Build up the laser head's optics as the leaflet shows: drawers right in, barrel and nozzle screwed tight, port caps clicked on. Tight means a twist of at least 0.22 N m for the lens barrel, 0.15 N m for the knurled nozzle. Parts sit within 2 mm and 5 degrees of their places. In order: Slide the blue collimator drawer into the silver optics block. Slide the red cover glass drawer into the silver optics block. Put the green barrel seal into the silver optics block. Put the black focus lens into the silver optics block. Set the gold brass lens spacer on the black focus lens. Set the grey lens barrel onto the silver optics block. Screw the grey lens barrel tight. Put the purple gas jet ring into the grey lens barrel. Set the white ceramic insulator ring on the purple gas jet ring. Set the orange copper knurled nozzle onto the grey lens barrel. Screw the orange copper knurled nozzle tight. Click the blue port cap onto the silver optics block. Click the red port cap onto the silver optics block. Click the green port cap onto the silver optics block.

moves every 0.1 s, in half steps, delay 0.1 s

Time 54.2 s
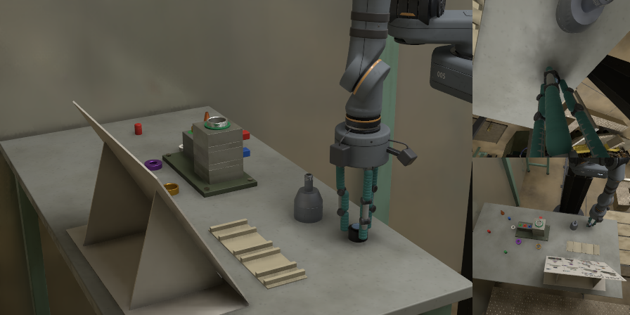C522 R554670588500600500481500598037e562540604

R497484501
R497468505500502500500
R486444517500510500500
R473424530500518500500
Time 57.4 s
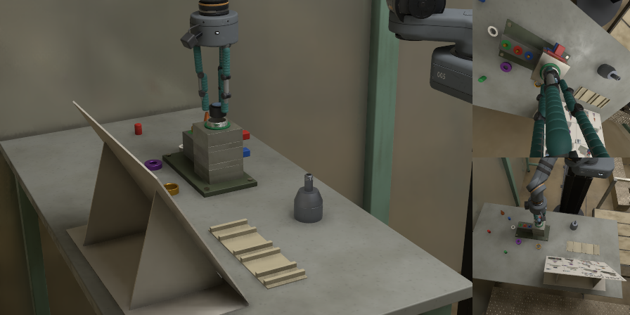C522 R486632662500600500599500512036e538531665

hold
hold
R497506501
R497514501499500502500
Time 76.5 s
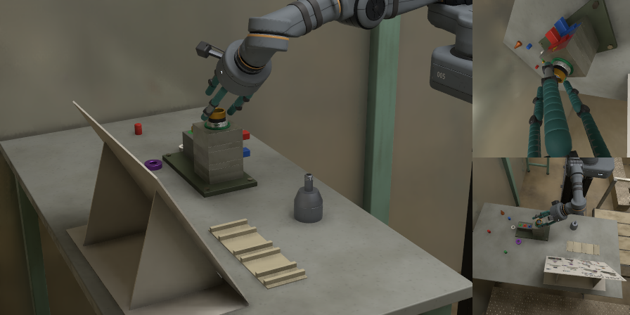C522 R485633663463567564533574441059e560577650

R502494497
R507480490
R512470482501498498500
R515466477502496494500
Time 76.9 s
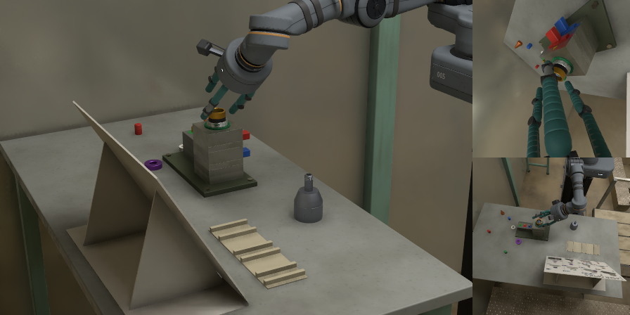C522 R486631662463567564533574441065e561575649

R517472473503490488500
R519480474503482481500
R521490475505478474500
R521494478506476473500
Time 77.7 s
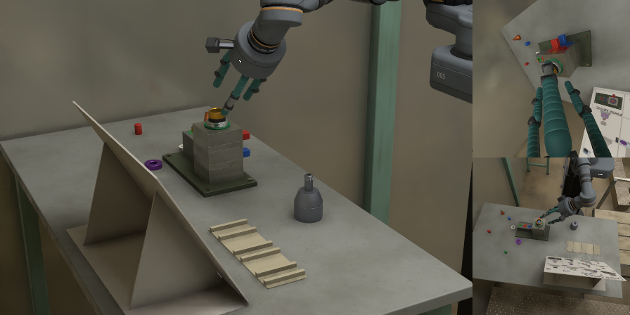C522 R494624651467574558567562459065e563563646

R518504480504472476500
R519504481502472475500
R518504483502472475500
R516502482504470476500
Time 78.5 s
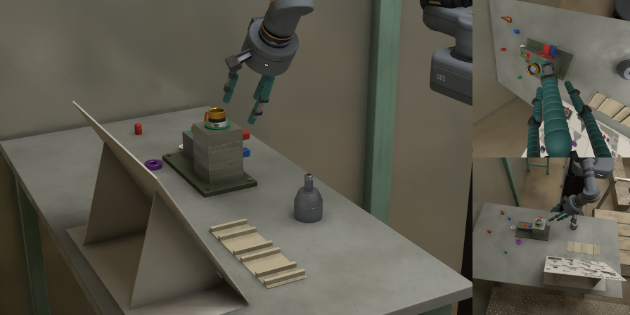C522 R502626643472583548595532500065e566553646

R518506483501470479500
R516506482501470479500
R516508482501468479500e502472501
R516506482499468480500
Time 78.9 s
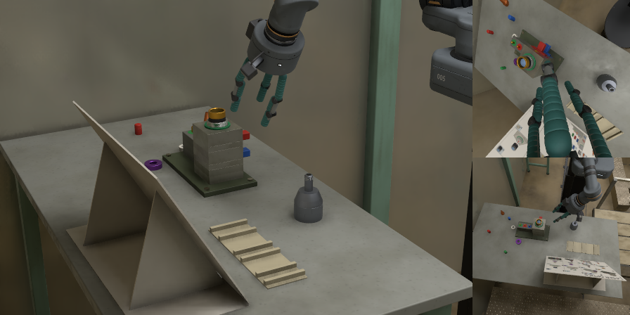C522 R506627639475586544596518520065e567550646

R518506483499468480500
R517506485500468481500
R516508482500468481500
R516508482499468483500
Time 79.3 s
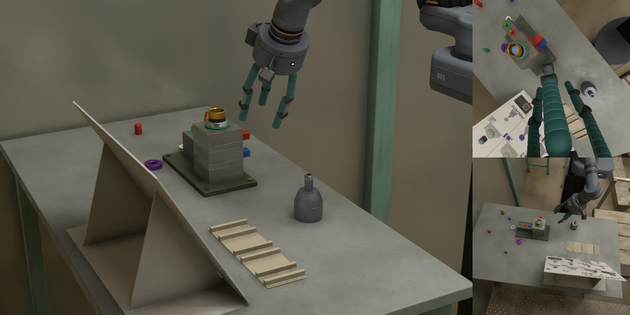C522 R510628635478590537588502547065e567546647

R515508484499468483500
R517508485498466482500
R518508483496466483500
R516508482498468484500
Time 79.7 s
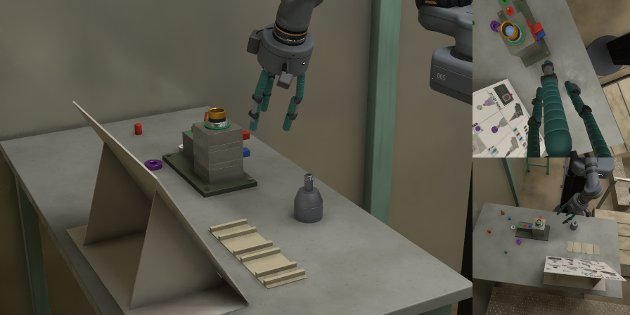C522 R513630631482593532573491568065e567543647

R518508483498466484500
R515510484497466486500
R517510485497466486500
R518510483495466485500
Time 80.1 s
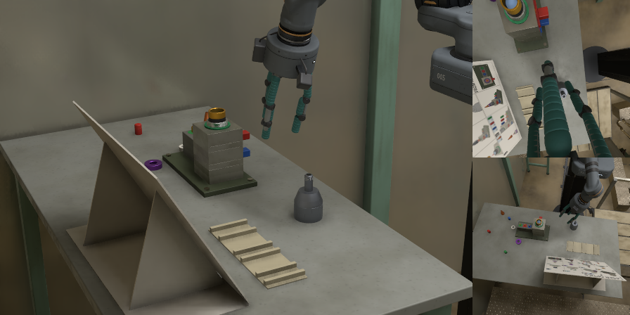C522 R517632627485595526551485585065e568542647

R516510482495466485500e502500504
R515510484496466488500e505500503
R517512485496464488500e503498502
R517512485496464488500e502500501
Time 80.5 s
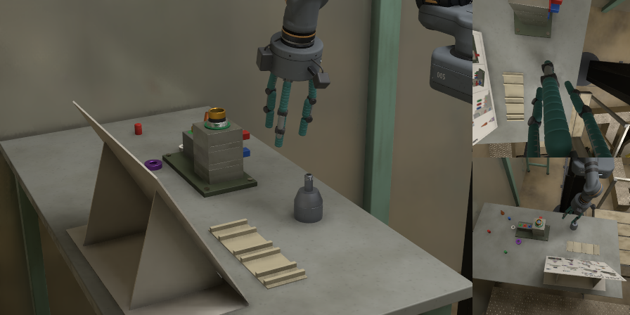C522 R521634624489597520525484595065e569541647

R515512484495464490500
R515512484494466491500
R517512485495464490500
R517514485495464490500
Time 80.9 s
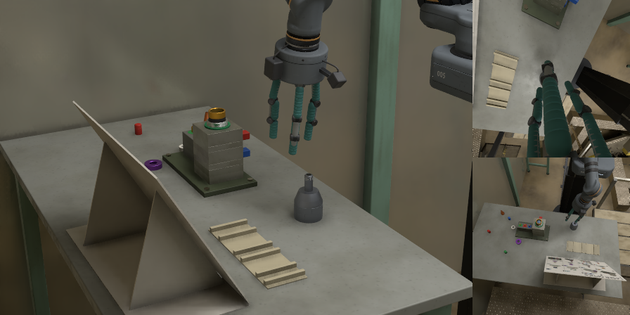C522 R524637621491599515500485599065e569541648

R516514482494466491500
R515516484493464493500
R515518484493464493500
R517520485493464493500
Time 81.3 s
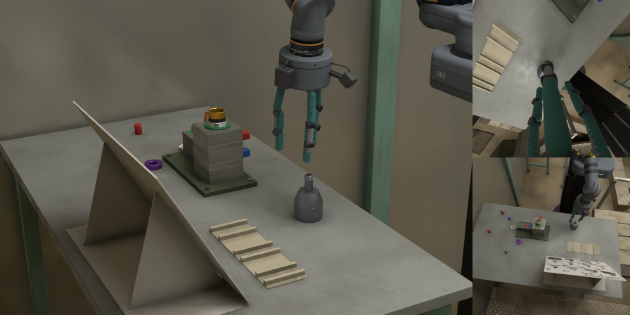C522 R528640616495600508468491594065e569540648

R517522485493464493500
R514526485493468493500
R511528490493476496500
R506530494495486497500
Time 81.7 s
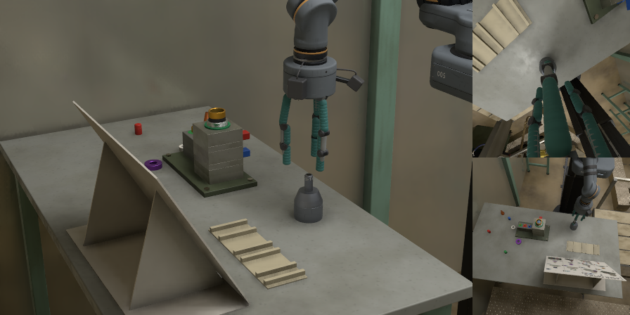C522 R531645613498600503446497584065e569541647

R504524498498494499500
hold
R500502500
hold
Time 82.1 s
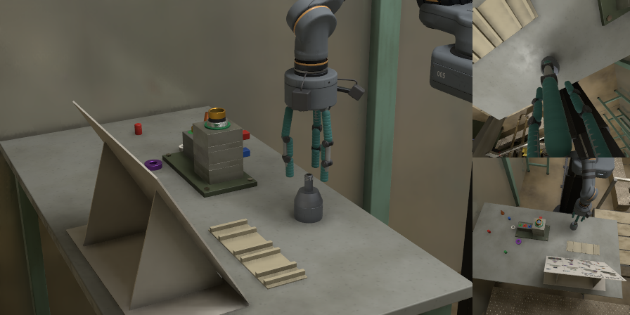C522 R532650612500600500438500578065e568544646

hold
hold
R500514500500500500510
R499528502
R497538501
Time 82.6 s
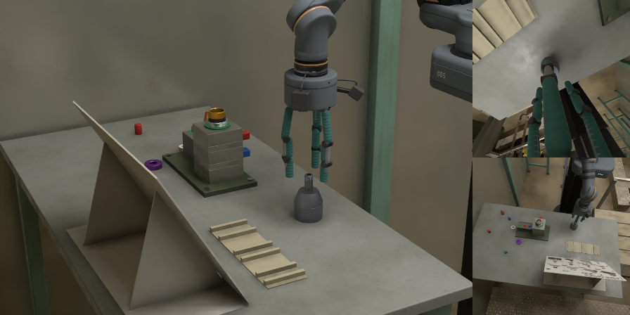C522 R532651612500600500438500578066e567544646

R497540501
R500542500497500501500
R500542500
R500542500
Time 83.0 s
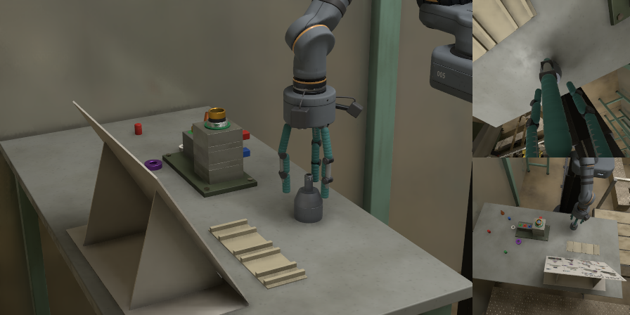C522 R532659612500600500438500578075e565550645

R498538499
R498536499
R500530500
R500516500
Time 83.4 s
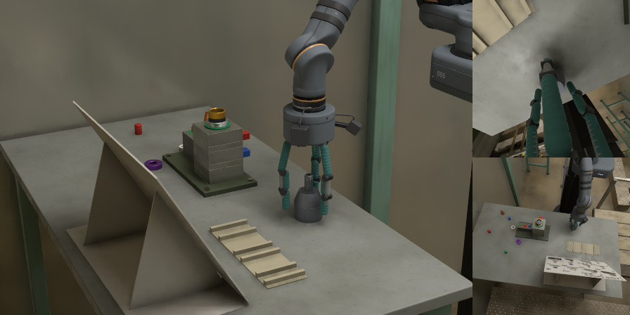C522 R532668612500600499438501578075e564556643

hold
R500500500
hold
hold
hold
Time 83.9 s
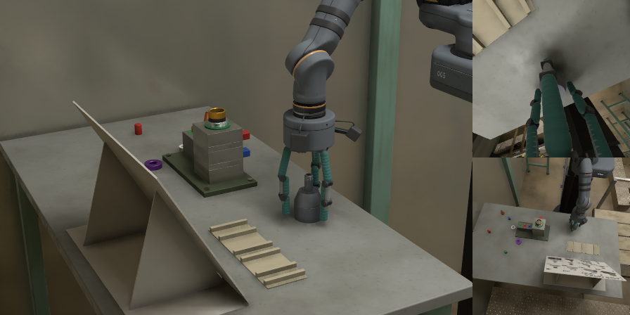C522 R532671612500600499438501578075e563557643

R500500500500500500460
R500500500500500500460
R500500500500500500460
R500500500500500500460
R500500500500500500460
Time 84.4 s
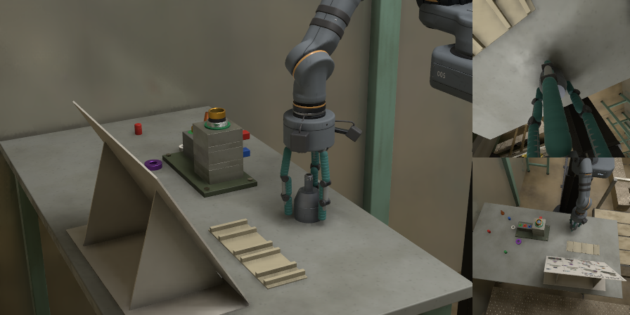C522 R532671612500600499438501578065e563557643

R500500500500500500490
R500500500500500500490
R500496500500500500490
R500484500
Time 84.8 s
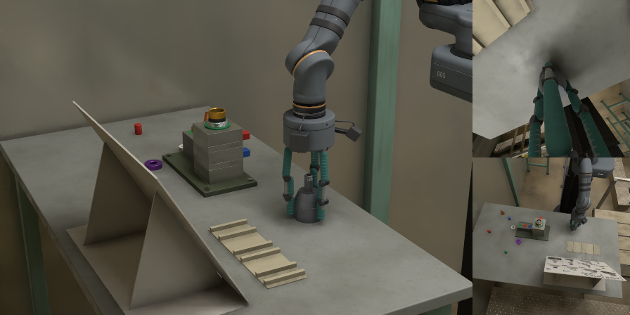C522 R532671612500600499438501578056e563557643

R498470503500498500500
R486450517501492498500
R472432529501486498500
R460426543500478500500
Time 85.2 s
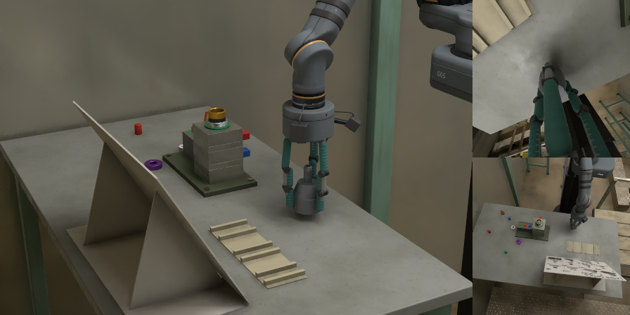C522 R531665614500600499436501577056e563552645

R452428552500474500500
R450432556501474498500
R447434556503472499500
R443440558502470501500e480478537
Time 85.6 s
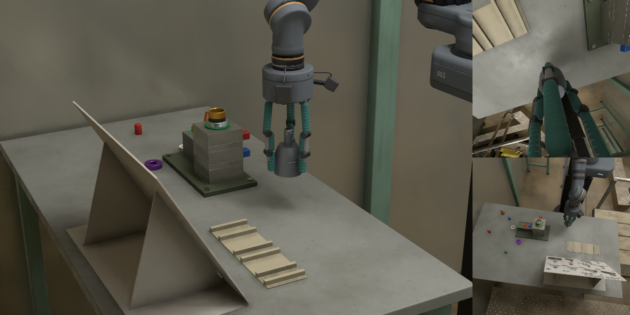C522 R522651623500600499424501565056e560542654

R442440560500470500500e480484542
R442444563500470500500
R441446562502468501500
R440450563502468501500
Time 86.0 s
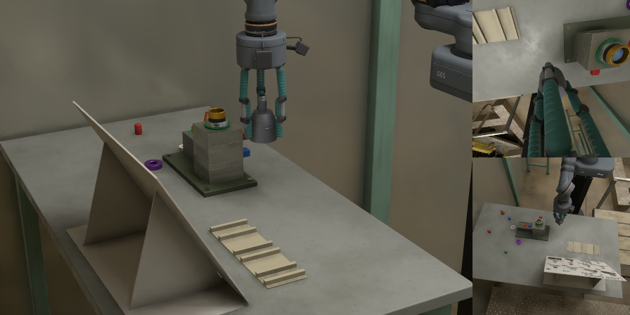C522 R508636638501600499410501544056e556537663

R440452563500468500500
R439458568500468500500
R439466565502468501500
R448482554502472501500
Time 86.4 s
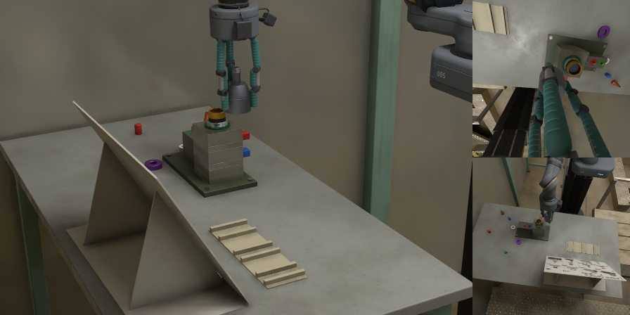C522 R495625653501600499402501521056e549535670

R463500538502480501500
R479514522501488503500
R492520509
R498514503
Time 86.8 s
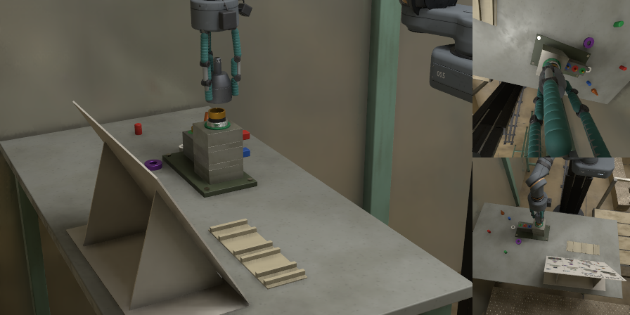C522 R486624662501600499400501504056e543538673

R500502500500500500500
hold
hold
R498512499e497514501
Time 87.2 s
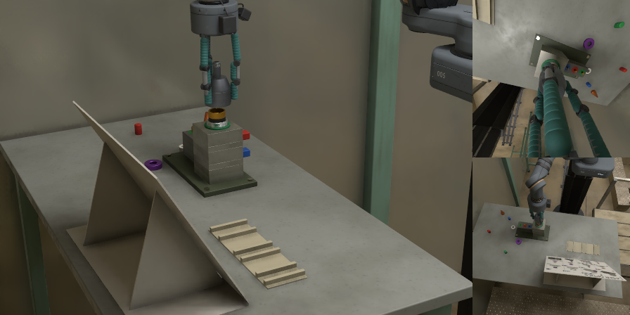C522 R486626662500600499400501504056e542539673

R496524499
R496522499
R497514501501500503500
R502518501
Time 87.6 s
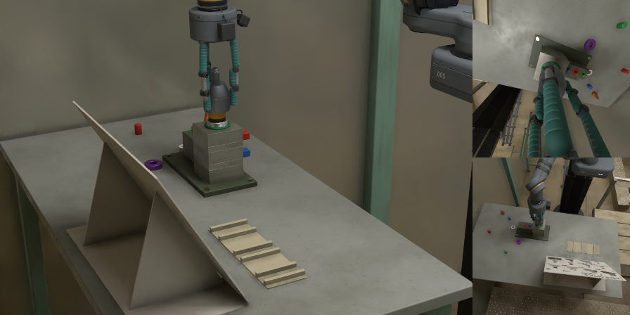C522 R485630662501600499400501504056e541542673

R503522499
R500522500
R500522500
R500518500
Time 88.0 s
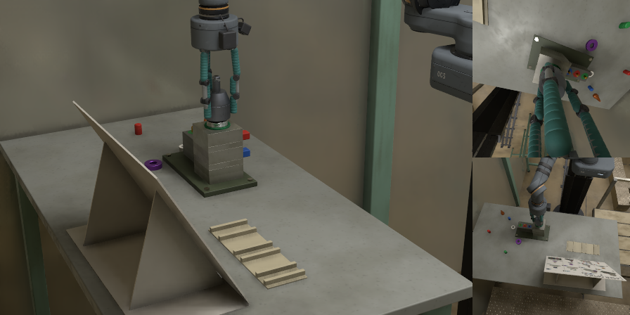C522 R485634662500600500400500504056e541544673

R500510500
hold
hold
R500504500500544500500
